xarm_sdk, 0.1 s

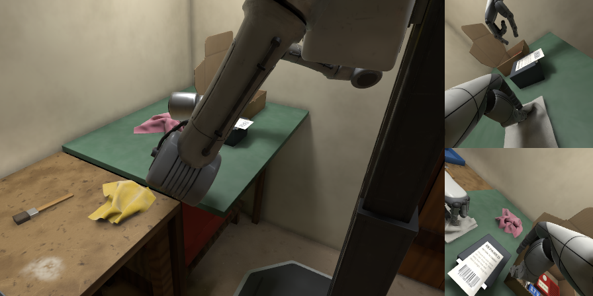R 435 -282 972, 0 0 -100, 99 16 0, 17, tips 15 28 134, 17 74 136, 7 47 80, -11 43 71. L 451 -48 856, 5 -13 -99, -33 93 -14, 0, tips 17 -40 135, 18 -55 136, 7 -48 77, -11 -44 69. Base. Camera -27 700 1350, 41 -77 -50, -88 -48 3
right.set_servo_cartesian([434.8, -282.4, 972.3, -180.0, 0.0, 99.5])
right.set_gripper_position(137)
right.move_thumb(14.8, 27.6, 134.4)
right.move_index(16.6, 73.8, 135.8)
right.move_middle(7.2, 47.2, 79.5)
right.move_ring(-10.9, 43.3, 71.5)
left.set_servo_cartesian([451.2, -47.6, 855.6, -171.9, 0.3, -160.4])
left.set_gripper_position(0)
left.move_thumb(16.8, -40.4, 134.9)
left.move_index(17.9, -55.4, 135.6)
left.move_middle(7.2, -47.6, 77.2)
left.move_ring(-11.0, -43.6, 68.8)
base.move(0.0, 0.0, 0.0)

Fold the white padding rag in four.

right.set_servo_cartesian([434.8, -282.2, 972.4, -180.0, 0.0, 99.5])
right.set_gripper_position(136)
right.move_thumb(15.1, 27.6, 134.4)
right.move_index(16.5, 73.5, 135.8)
right.move_middle(7.1, 47.3, 79.7)
right.move_ring(-10.9, 43.0, 71.0)
left.move_thumb(20.8, -71.5, 120.9)
left.move_index(23.8, -26.2, 120.8)
left.move_middle(7.2, -47.5, 73.8)
left.move_ring(-11.0, -43.5, 65.4)
base.move(-0.1, 0.0, 0.0)
